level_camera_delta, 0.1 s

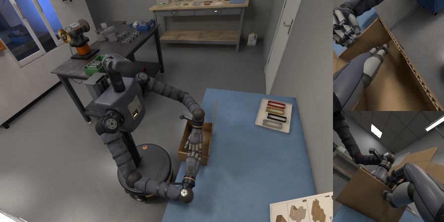R 39 882 561, 27 52 81, 13 -86 50, 12, tips 15 36 122, 21 64 126, 4 64 126, -13 61 123, -27 56 109. L 61 955 687, 3 100 8, 30 -9 95, 29, tips 56 -104 75, 26 -144 97, 4 -152 105, -18 -145 97, -40 -122 85. Base. Camera 1783, -8 67 73, 99 12 0

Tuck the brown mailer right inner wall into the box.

R501516501499500503488t500500500i499492498m500493498r501495499l500501500 L500501497500500500503t500500500i500501500m501494492r500501500l500500500 B500500500
